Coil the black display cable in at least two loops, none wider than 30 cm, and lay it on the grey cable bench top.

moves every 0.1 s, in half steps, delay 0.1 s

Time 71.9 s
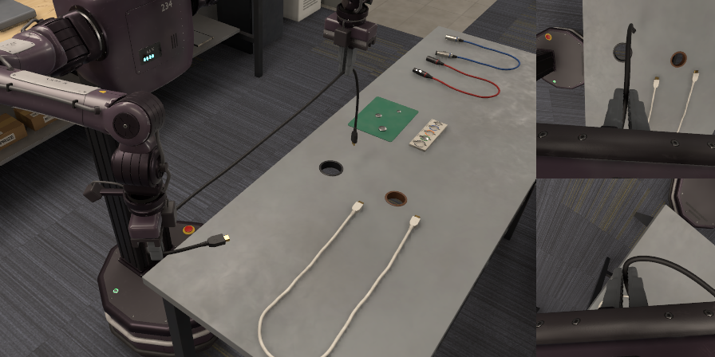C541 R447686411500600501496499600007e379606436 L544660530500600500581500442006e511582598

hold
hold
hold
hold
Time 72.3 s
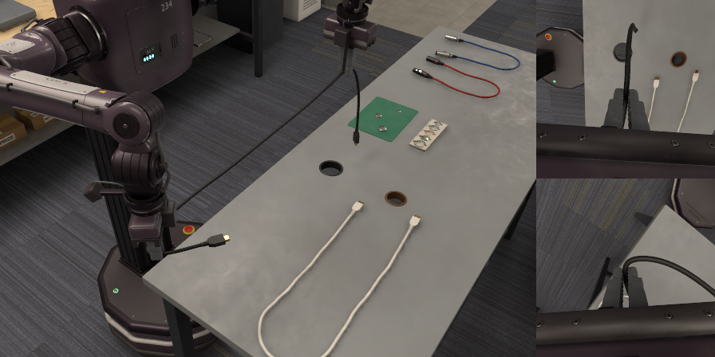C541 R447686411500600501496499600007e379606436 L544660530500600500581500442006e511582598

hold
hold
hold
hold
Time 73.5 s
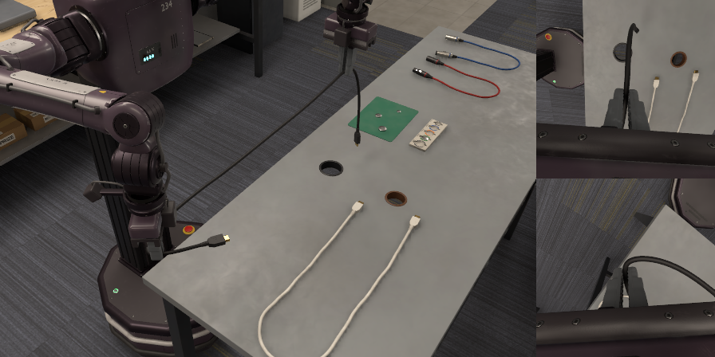C541 R447686411500600501496499600007e379606436 L544660530500600500581500442006e511582598

hold
hold
hold
hold
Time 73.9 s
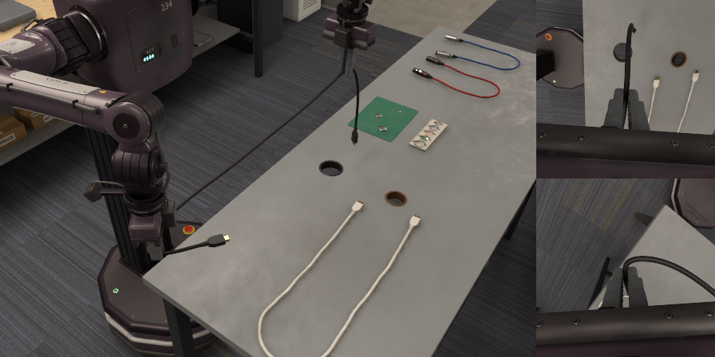C541 R447686411500600501496499600007e379606436 L544660530500600500581500442006e511582598

L501498507
L504498511
L506498511
L505498513
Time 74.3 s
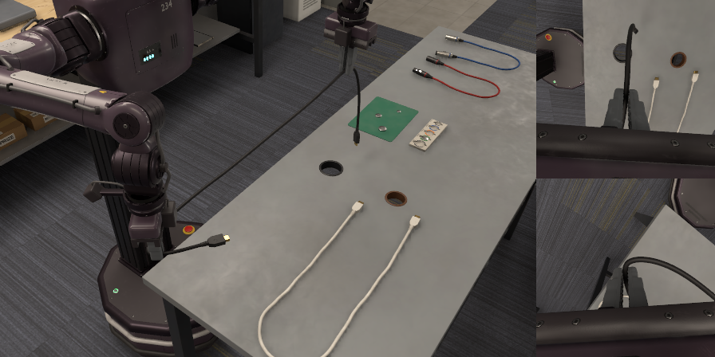C541 R447686411500600501496499600007e379606436 L544660530500600500581500442006e511582598

L505498513
L507498514
L507496514
L507496514
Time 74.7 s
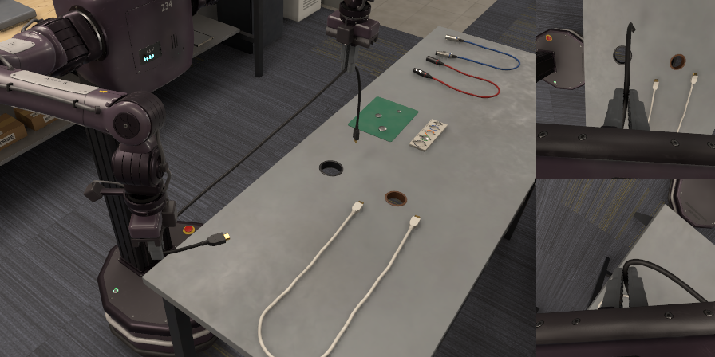C541 R447686411500600501496499600007e379606436 L545659532499600500581500442006e511582600

R496500500 L509498515
R498498504500500500500 L497500501
hold
hold
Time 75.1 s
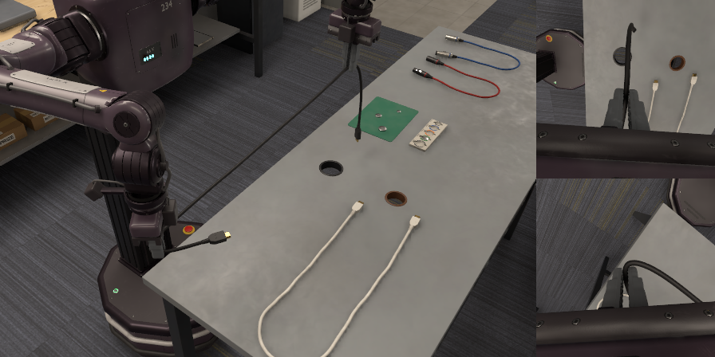C541 R448686412500600502497498600007e379606436 L546659533499600499581500442006e511582600

hold
R498500499
hold
hold
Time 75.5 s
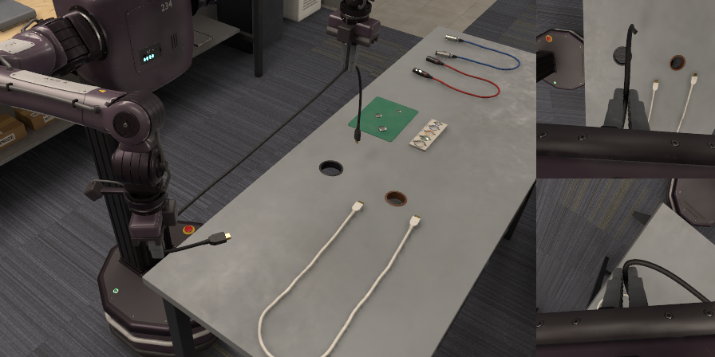C541 R448686411500600502497498600007e379606436 L546659532500600500581500442006e511582600

R497500501
hold
hold
hold
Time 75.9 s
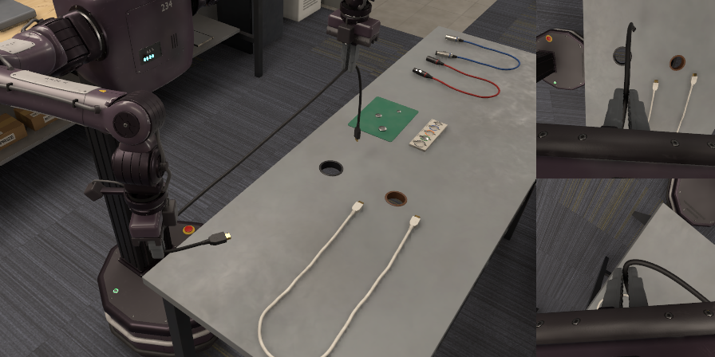C541 R448686411500600502497498600007e379606436 L546659532500600500581500442006e511582600

hold
hold
hold
hold
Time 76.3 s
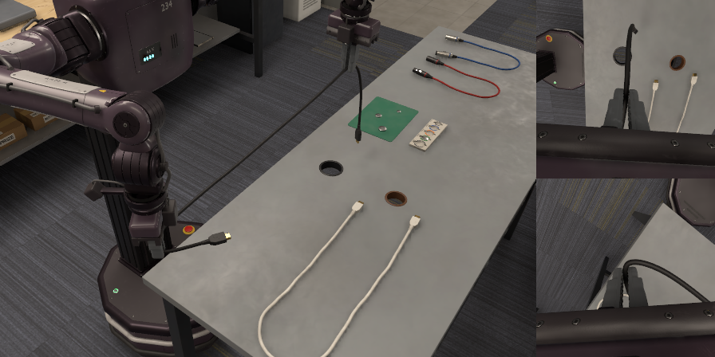C541 R448686411500600502497498600007e379606436 L546659532500600500581500442006e511582600

hold
hold
hold
hold
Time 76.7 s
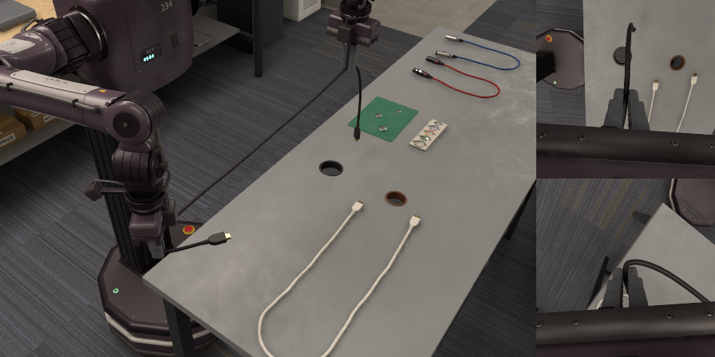C541 R448686411500600502497498600007e379606436 L546659532500600500581500442006e511582600

hold
hold
hold
R513508510497486501500 L502504505497500492500
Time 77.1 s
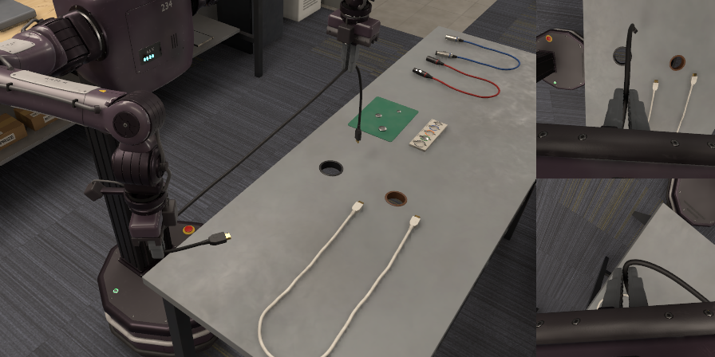C541 R448686411500600502497498600007e379606436 L546659532500600500581500442006e511582600

R529516518497470501500 L505508504491500485500
R548526530498454499500 L507516503485500480500
R561534539500442500500 L509524504480500476500
R567540541500436500500 L505532502479498473500
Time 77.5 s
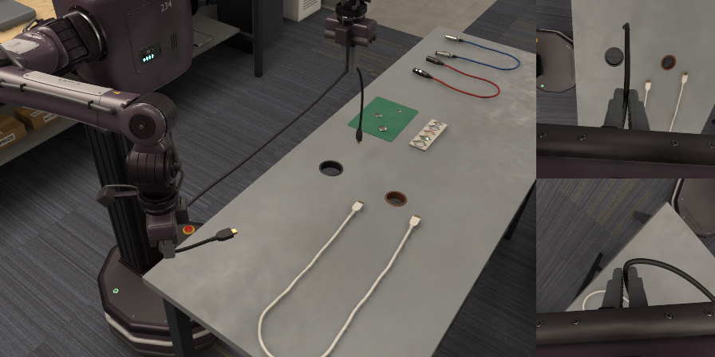C541 R454689414500600501477499597006e384606436 L547661532509599494581489442006e512584607

R568542540499436497500e571500508 L502538501479500473500
R564544538499434497500e569500512 L500544500479500473500e516552551
R560544538501432498500e571506513 L498546499479500473500e522564548
R560546536501430498500e570524510 L497552501480500476500e520570542
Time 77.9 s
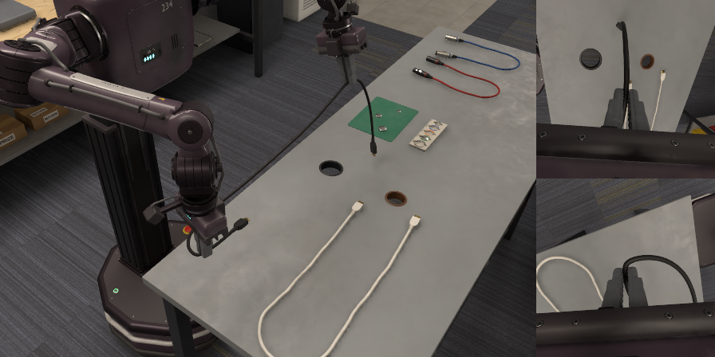C541 R469699423500600501433499574006e399606437 L548670533529593479576464446006e514593620

R559548534499428497500e568532511 L495556502480500476500e518574539
R556550532499428497500e564536514 L484562501482500476500e516576533
R552548530501428498500e562534517 L472564503482500476500e509574528
R547546528501432498500e557536519 L465566504484500477500e505564522
